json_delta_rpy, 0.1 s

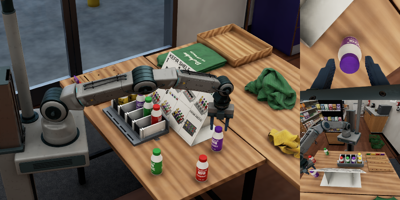R 760 -49 115, 0 0 -100, 94 -33 0, 52. Base. Camera 150 -1624 1438, 15 80 -58, 98 -19 0

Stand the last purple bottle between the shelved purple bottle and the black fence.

{"arm": {"position": {"x": 0.4, "y": 0.2, "z": -1.7}}}
